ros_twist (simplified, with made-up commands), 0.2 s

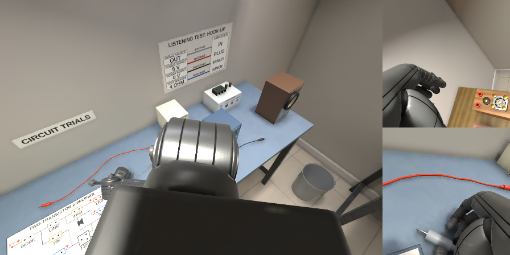R 443 -418 800, 34 -3 -94, -8 -100 0, 14, tips 14 21 91, 14 58 91, 5 37 63, -8 34 56, -18 32 50. L 401 404 1503, 0 0 -100, -100 0 0, 81, tips 13 10 103, 18 -89 104, 3 -90 105, -11 -90 102, -24 -88 86. Base. Head -83 48. Camera 62 -77 1596, 8 -66 -75, -99 -12 0

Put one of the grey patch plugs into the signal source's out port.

right_twist: {linear: {x: 0.000, y: 0.004, z: -0.006}, angular: {x: 0.02, y: 0.00, z: 0.07}}
right_gripper: {position: 0.006}
right_thumb: {thumb_x: 0.000, thumb_y: 0.013, thumb_z: -0.003}
right_index: {index_x: 0.000, index_y: -0.013, index_z: 0.000}
right_middle: {middle_x: 0.000, middle_y: 0.000, middle_z: 0.000}
right_ring: {ring_x: 0.000, ring_y: 0.000, ring_z: 0.000}
right_little: {little_x: 0.000, little_y: 0.000, little_z: 0.000}
left_twist: {linear: {x: 0.000, y: 0.000, z: 0.000}, angular: {x: 0.00, y: 0.00, z: 0.00}}
left_gripper: {position: 0.081}
left_thumb: {thumb_x: 0.000, thumb_y: 0.000, thumb_z: 0.000}
left_index: {index_x: 0.000, index_y: 0.000, index_z: 0.000}
left_middle: {middle_x: 0.000, middle_y: 0.000, middle_z: 0.000}
left_ring: {ring_x: 0.000, ring_y: 0.000, ring_z: 0.000}
left_little: {little_x: 0.000, little_y: 0.000, little_z: 0.000}
cmd_vel: {linear: {x: 0.000, y: 0.000}, angular: {z: 0.00}}
head: {pan: 0.00, tilt: 0.00}
